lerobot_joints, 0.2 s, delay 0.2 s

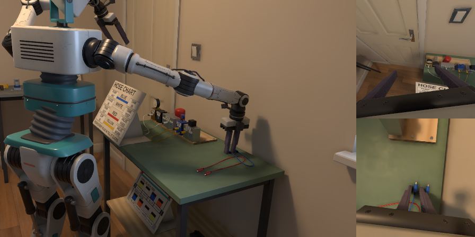R joints 47 64 -52 39 -92 74 96, 432 -645 15, 9 11 -99, 78 -62 0, 27. L joints 131 29 -103 91 -81 70 -134, 574 75 472, 58 -18 -80, -30 -95 0, 128. Torso joints 383. Base. Camera -953 -974 551, 88 38 -27, 41 -91 5
{"right_j1.pos": 46.6, "right_j2.pos": 63.7, "right_j3.pos": -51.9, "right_j4.pos": 38.9, "right_j5.pos": -91.6, "right_j6.pos": 73.9, "right_j7.pos": 96.4, "right_grip.pos": 21, "left_j1.pos": 130.8, "left_j2.pos": 28.5, "left_j3.pos": -102.7, "left_j4.pos": 91.0, "left_j5.pos": -80.7, "left_j6.pos": 70.4, "left_j7.pos": -133.8, "left_grip.pos": 100, "t1.pos": 382.5, "forward.pos": 0.0, "left.pos": 0.0, "turn_left.pos": 0.0}

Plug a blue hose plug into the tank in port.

{"right_j1.pos": 46.6, "right_j2.pos": 63.8, "right_j3.pos": -51.9, "right_j4.pos": 39.0, "right_j5.pos": -91.5, "right_j6.pos": 73.9, "right_j7.pos": 96.5, "right_grip.pos": 0, "left_j1.pos": 130.8, "left_j2.pos": 28.5, "left_j3.pos": -102.7, "left_j4.pos": 91.0, "left_j5.pos": -80.7, "left_j6.pos": 70.4, "left_j7.pos": -133.8, "left_grip.pos": 100, "t1.pos": 382.5, "forward.pos": 0.0, "left.pos": 0.0, "turn_left.pos": 0.0}
